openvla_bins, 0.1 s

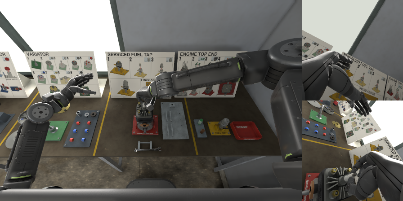R -32 16 564, 0 61 80, -77 -51 39, 0, tips 14 30 90, 16 48 92, 5 37 60, -8 34 54, -18 33 48. L -255 -74 526, 90 -17 41, 35 84 -42, 81, tips 13 10 103, 18 -89 104, 3 -89 105, -11 -90 102, -24 -88 86. Base. Head 0 53. Camera 673, 0 -60 -80

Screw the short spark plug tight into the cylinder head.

128 128 128 128 128 128 19 128 127 128 128 129 128 128 128 128 128 128 128 128 128 128 128 128 128 128 128 128 255 128 128 128 128 128 128 128 128 128 128 128 128 128 128 128 128 128 128 128 128
